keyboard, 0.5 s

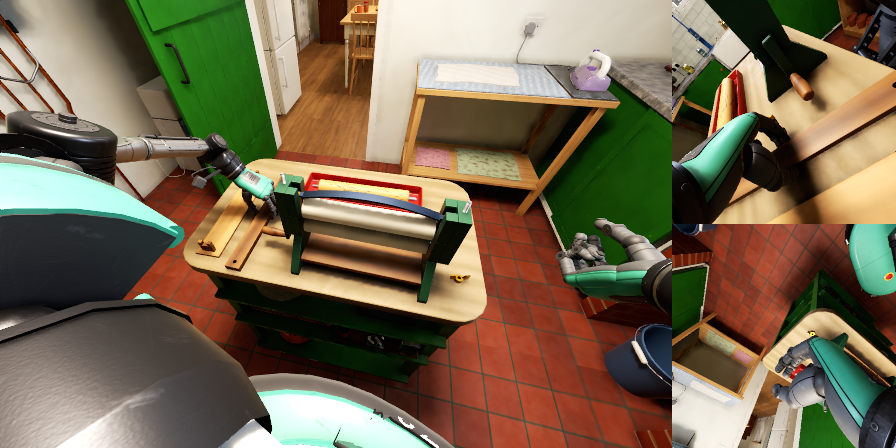R 374 292 228, 26 9 96, -3 100 -8, 15, tips 15 31 125, 24 62 126, 7 61 125, -10 40 66, -22 39 59. L -225 543 523, -1 100 0, -97 -1 24, 38, tips 15 -20 124, 24 -74 126, 7 -73 125, -10 -40 66, -21 -39 60. Base. Head 32 47. Camera 561, -1 75 66, 100 2 0

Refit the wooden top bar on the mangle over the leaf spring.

L> r1 x19 thumb 3 -33 -12 index -2 20 -5 middle -1 14 -6 ring 0 0 -4 little 1 -1 -3
